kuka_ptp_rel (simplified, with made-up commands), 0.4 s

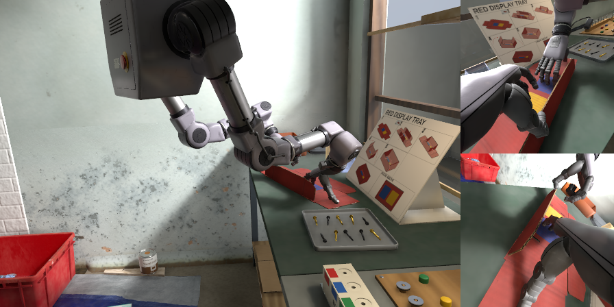R joints 22 -10 73 27 -88 -78, 508 -88 -4, -1 0 -100, 14 99 0, 96, tips 15 -38 106, 29 132 104, 5 134 105, -19 133 102, -45 125 82. L joints 21 -3 84 42 -90 -35, 512 99 64, -28 -31 -91, -65 76 -6, 32, tips 15 -14 110, 24 -79 112, 5 -43 74, -11 -40 66, -27 -37 60. Torso joints 451. Base. Camera -312 -893 450, 49 84 -25, 85 -52 -5

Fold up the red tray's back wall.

R: SET_middle({middle_x 0.0, middle_y -1.1, middle_z -0.4})
L: PTP_REL {A1 6.70, A2 -2.69, A3 -7.25, A4 -11.94, A5 4.78, A6 -0.46}
L: GRIP(33.0)
L: SET_thumb({thumb_x 2.8, thumb_y 3.0, thumb_z 1.5})
